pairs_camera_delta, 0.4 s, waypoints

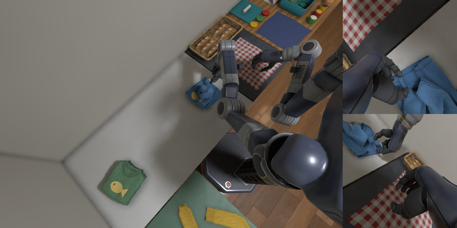R 481 -253 944, -9 30 95, -92 -40 4, 32, tips 15 24 124, 21 70 125, 4 70 125, -13 71 122, -28 73 109. L 245 -191 997, -42 68 60, -59 29 -75, 16, tips 14 -25 124, 15 -69 125, 6 -44 74, -10 -40 66, -22 -39 59. Base. Camera 930, -4 -35 -94

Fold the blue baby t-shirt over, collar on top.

R: position x=+0 y=+0 z=+0 rotation rx=+0.1 ry=+0.0 rz=+0.0 grip=+1 thumb thumb_x=+0 thumb_y=+0 thumb_z=+0 index index_x=+0 index_y=+0 index_z=+0 middle middle_x=+0 middle_y=+0 middle_z=+0 ring ring_x=+0 ring_y=+0 ring_z=+0 little little_x=+0 little_y=+0 little_z=+0 | L: position x=+11 y=-20 z=-38 rotation rx=+7.5 ry=+5.0 rz=-7.7 grip=+3 thumb thumb_x=+1 thumb_y=+3 thumb_z=+0 index index_x=+0 index_y=-2 index_z=+0 middle middle_x=+0 middle_y=+0 middle_z=+0 ring ring_x=+0 ring_y=+0 ring_z=+0 little little_x=+0 little_y=+0 little_z=+0 | base forward=+0 left=+0 turn_left=+0.0
